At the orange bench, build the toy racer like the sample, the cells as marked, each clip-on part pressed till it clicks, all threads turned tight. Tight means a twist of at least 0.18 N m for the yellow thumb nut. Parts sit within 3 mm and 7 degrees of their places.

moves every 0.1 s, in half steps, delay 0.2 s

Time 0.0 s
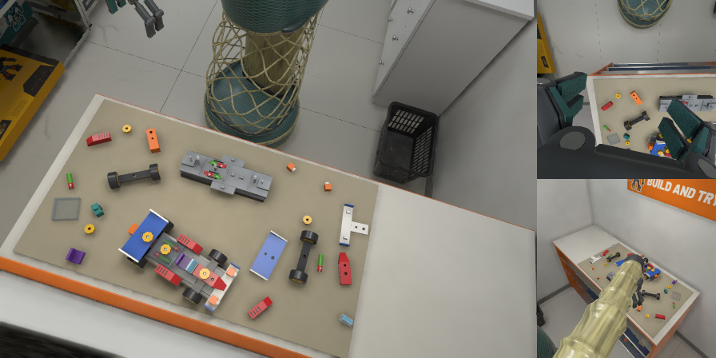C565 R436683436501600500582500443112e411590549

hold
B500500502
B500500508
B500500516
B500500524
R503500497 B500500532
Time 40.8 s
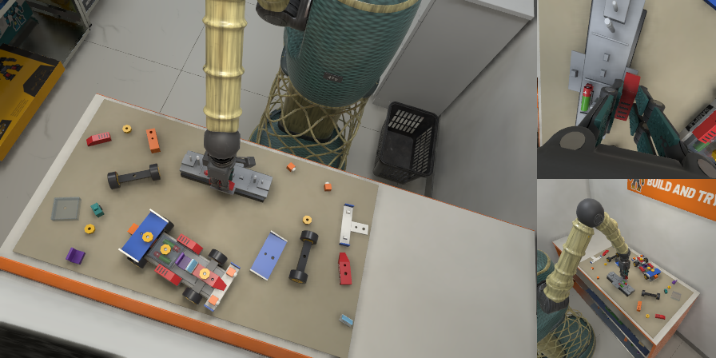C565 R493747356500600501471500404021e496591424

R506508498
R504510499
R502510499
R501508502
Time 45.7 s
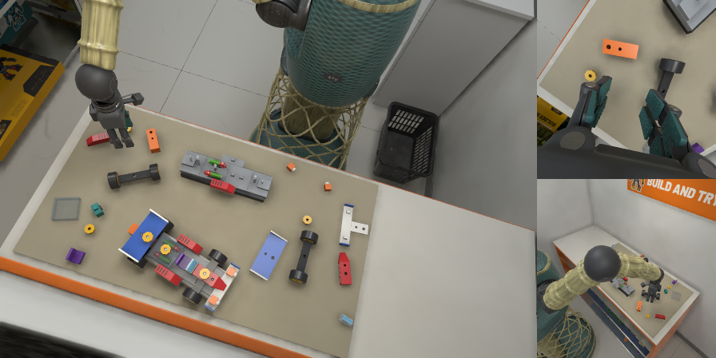C565 R419738386501600500520500402056e446603473

R423532531501486502500e477522498
R444526523501490502500e491510488
R466516513501494502500e500502484
R487506506e505498486
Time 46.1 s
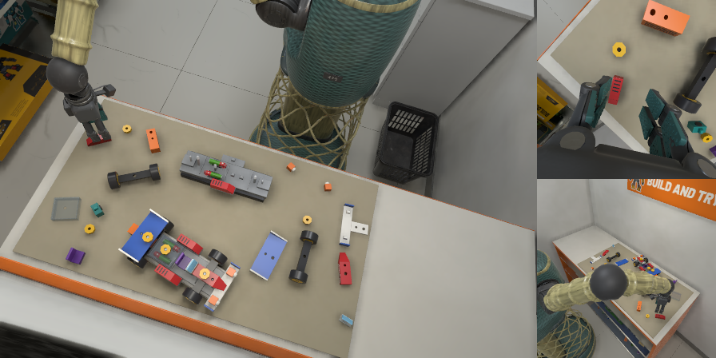C565 R400745394501600500532500405056e437611478

R498498501e504496493
Re503496497
hold
R502502499500500500485
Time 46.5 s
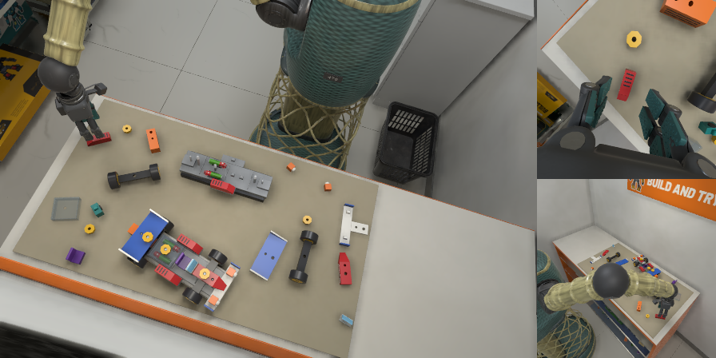C565 R395747395500600500534500406056e436611476

R502510499
R500522500
R498538499
R496548499
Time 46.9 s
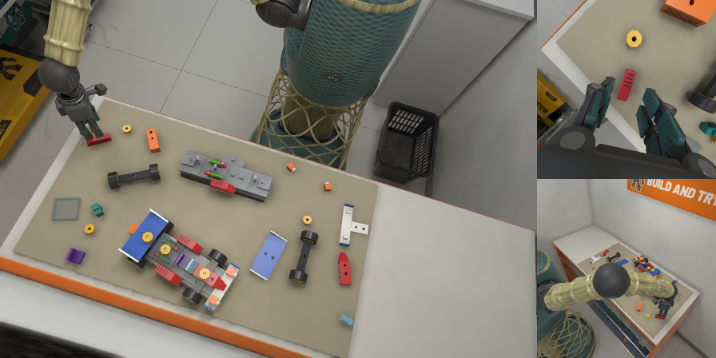C565 R395748395500600500534500406040e436612476

R498548501
R500536500e488518485
R502524501e492512492
R502514501e495506495
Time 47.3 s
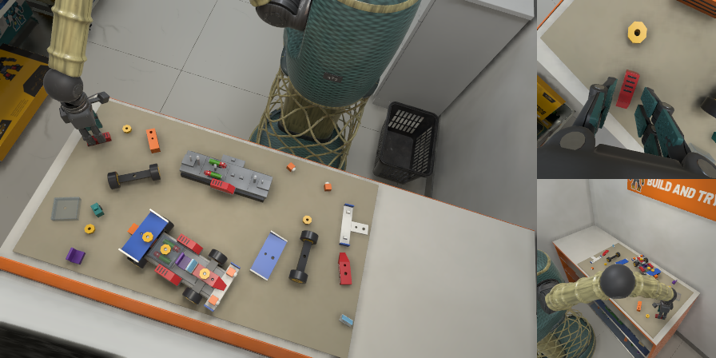C565 R394758395500600500534500406041e433616471

R502508499e497502497
R502502499e499500498
Re501500502
R502496499501500502460
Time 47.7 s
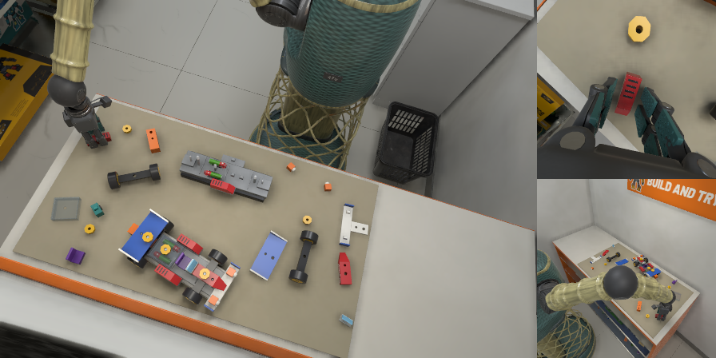C565 R394762395500600500534500406041e432618469

R502498499
hold
hold
hold
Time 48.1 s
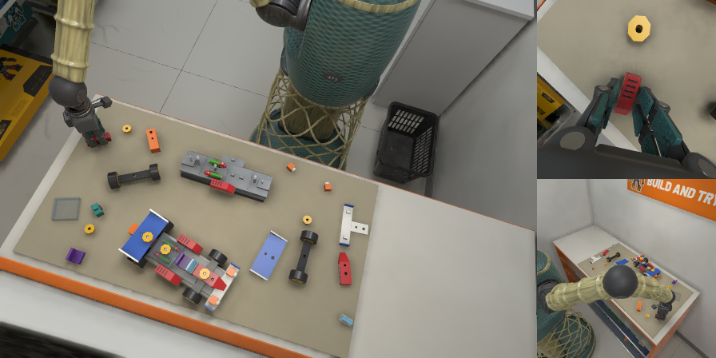C565 R394762395500600500534500406033e432617469

hold
R500484500500498500500
R502468499500494500500
R504446501500482500500e505486540
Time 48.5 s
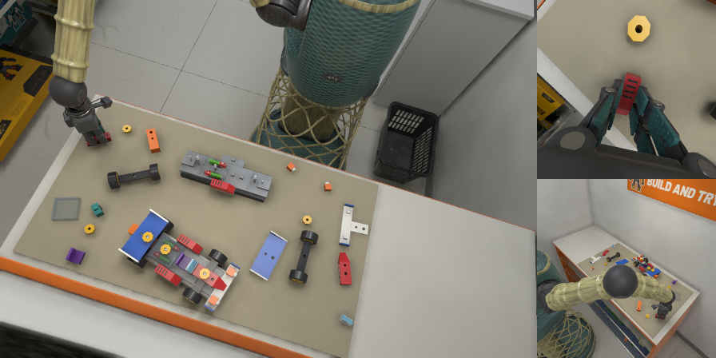C565 R394762395499600500534500406021e432617469

R508432500500468500500e508484552
R514428498499462498500e523470533
R520430497502460499500e541456507
R531434494502460499500e550450495
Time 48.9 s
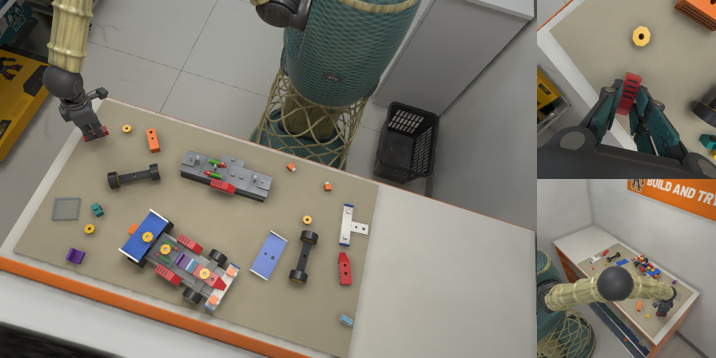C565 R395752395499600500547500412021e434614476

R542440493500460500500e554450492
R550450493500462500500e555452487
R554462492501464498500e555456481
R561472490501462498500e548464487
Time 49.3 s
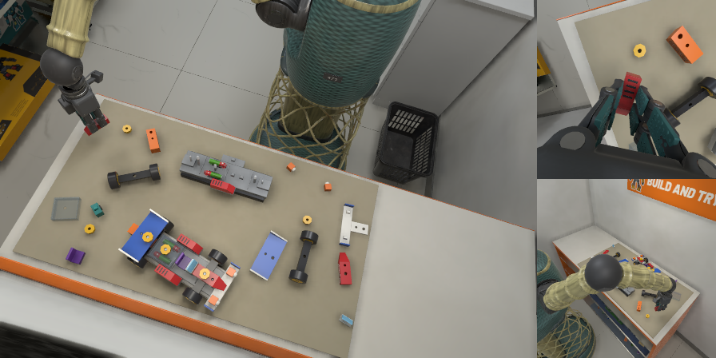C565 R401737394500600500572500430021e444603477

R569478487500458500500e531476506
R578484489500454500500
R586492489499452498500
R593498485499448498500e519486503
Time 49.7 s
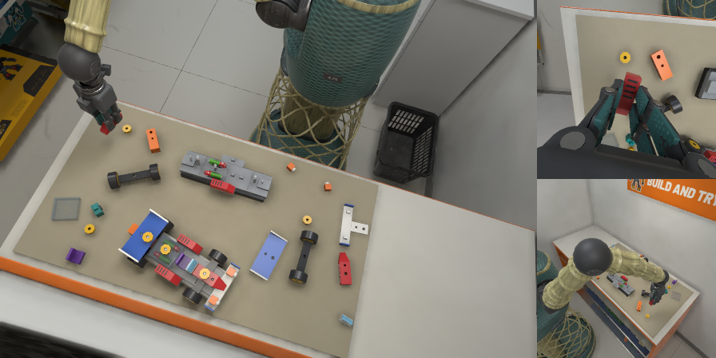C565 R414731392500600500589500455021e455595475

R599500484501444498500e528482488
R603498482501444498500e524484489
R602500485499444498500e513492494
R598506486499444498500e501498496
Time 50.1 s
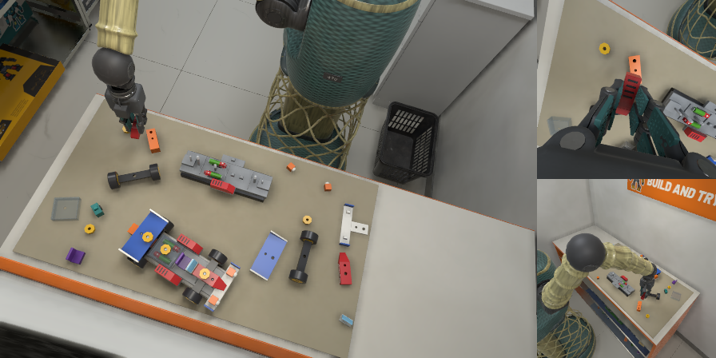C565 R432730390500600500599500488021e460592475

R600510485499442498500e494504491
R599514484499444498500e492508486
R599518484499444498500e489510476
R597524484499444498500e489512466
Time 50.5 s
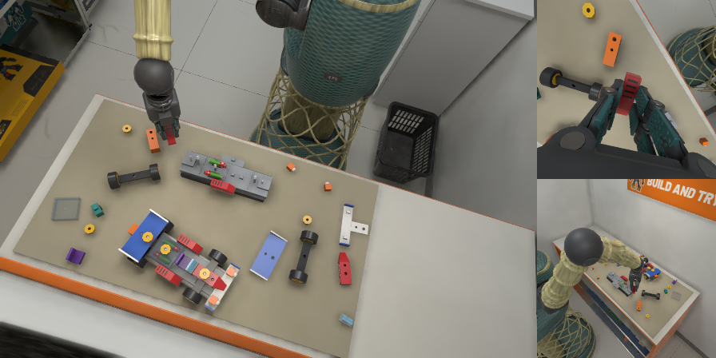C565 R457731386500600501593500537021e462590473

R597530484499444498500e477522461
R595534483499444498500e475526453
R589538484499444498500
R581538486499450496500
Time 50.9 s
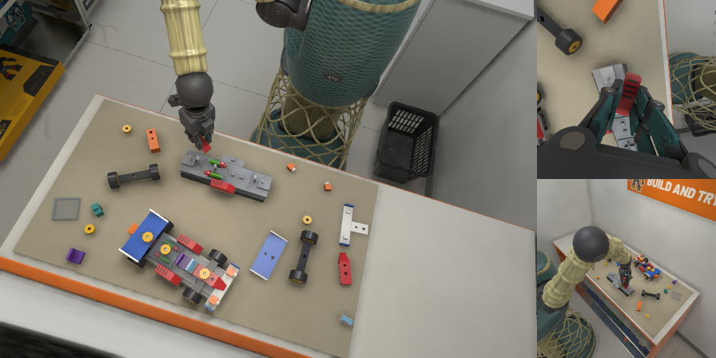C565 R479736383500600501569500572021e460593464

R570536489499458496500
R547528491498470499500
R529520494499484498500
R516508498499494498500
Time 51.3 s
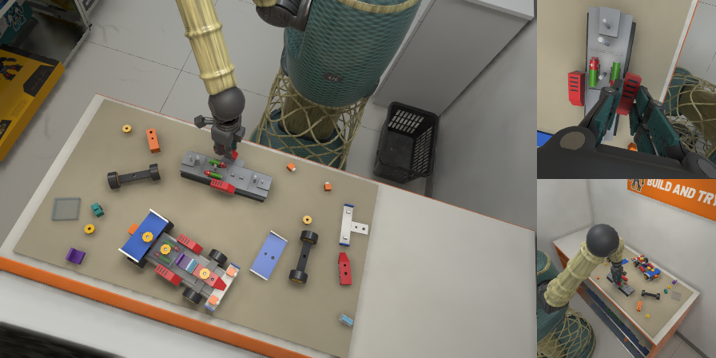C565 R495743380500600501540499592021e460597450

R504502499
hold
hold
hold
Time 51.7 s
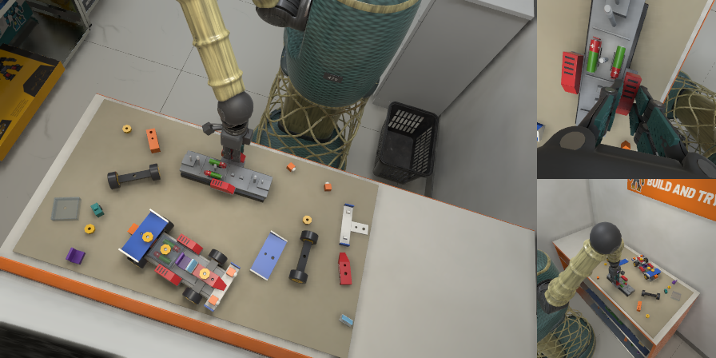C565 R500747379501600500529500596021e461597446

R500504500
R502508501
R502510499498500501500
R500510500
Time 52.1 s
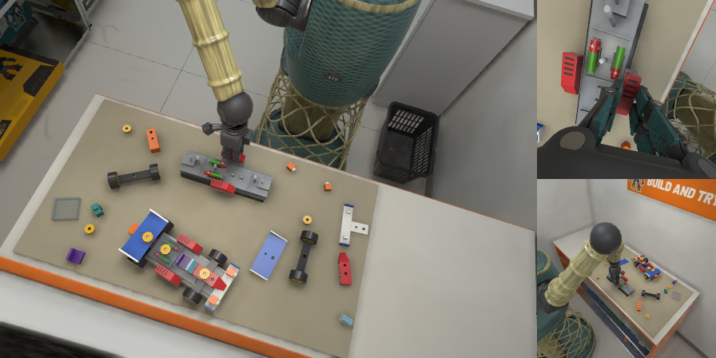C565 R500747379501600500529500596021e461598446

R500508500
R500508500
R502510499
R502510499
